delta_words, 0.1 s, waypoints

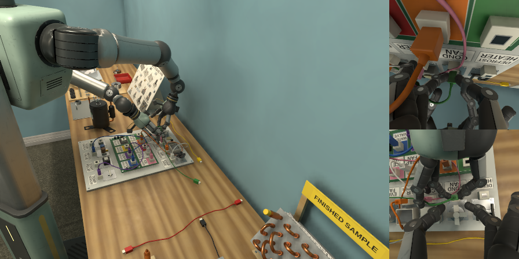R -145 728 1187, -35 90 -25, -43 8 90, 38, tips 0 -27 145, 23 103 129, 0 28 147, -23 103 129. L -173 757 1178, 62 76 20, -39 7 92, 8, tips 0 10 141, 23 -78 145, 0 -16 146, -23 -79 144. Base. Camera 807, 3 53 85, 100 -5 0

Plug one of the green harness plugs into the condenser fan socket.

R right 6 up 37 away 4 tipaway 0 close 8t500504499i500500500m500494499r500500500 L away 1 tipaway 0 close 8t500465474i500500500m500557446r500502501 B500499500
